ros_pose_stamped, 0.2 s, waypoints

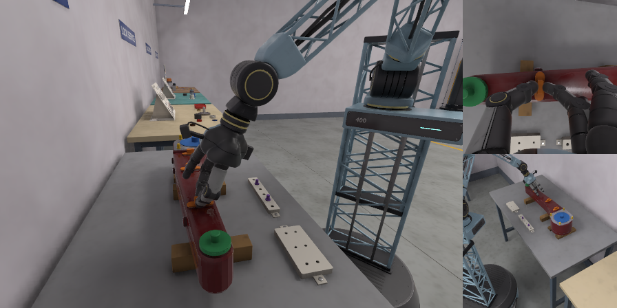R 827 -234 163, 27 -29 -92, -61 -79 8, 6, tips 0 -15 175, 30 95 176, 0 14 177, -30 95 177. Camera 1149 125 441, -72 -60 -34, -64 76 1
pose: {position: {x: 0.8269, y: -0.2343, z: 0.1628}, orientation: {x: 0.929, y: -0.309, z: 0.177, w: 0.100}}
gripper: {position: 0.0059}
thumb: {thumb_x: 0.0000, thumb_y: -0.0148, thumb_z: 0.1749}
index: {index_x: 0.0303, index_y: 0.0950, index_z: 0.1764}
middle: {middle_x: 0.0000, middle_y: 0.0144, middle_z: 0.1765}
ring: {ring_x: -0.0303, ring_y: 0.0945, ring_z: 0.1767}

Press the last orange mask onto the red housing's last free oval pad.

pose: {position: {x: 0.8264, y: -0.2350, z: 0.1604}, orientation: {x: 0.929, y: -0.309, z: 0.175, w: 0.100}}
gripper: {position: 0.0063}
thumb: {thumb_x: 0.0000, thumb_y: -0.0150, thumb_z: 0.1754}
index: {index_x: 0.0303, index_y: 0.0949, index_z: 0.1764}
middle: {middle_x: 0.0000, middle_y: 0.0149, middle_z: 0.1770}
ring: {ring_x: -0.0303, ring_y: 0.0944, ring_z: 0.1767}
